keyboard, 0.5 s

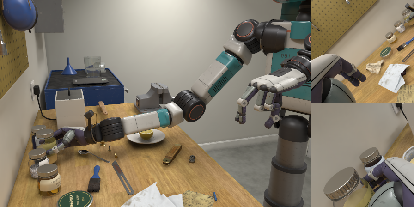R -351 394 822, -76 35 -55, -58 -1 81, 68, tips 17 5 122, 20 90 123, 3 86 123, -13 85 120, -27 77 107. L 232 216 599, -24 96 -11, 93 26 25, 63, tips 15 -9 122, 23 -86 123, 6 -87 123, -9 -32 79, -18 -32 71. Camera 445, 0 28 96, 100 -1 0

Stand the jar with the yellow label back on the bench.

R> z11 index 1 4 -1 middle 0 3 0 ring 0 4 0 little 0 7 -3
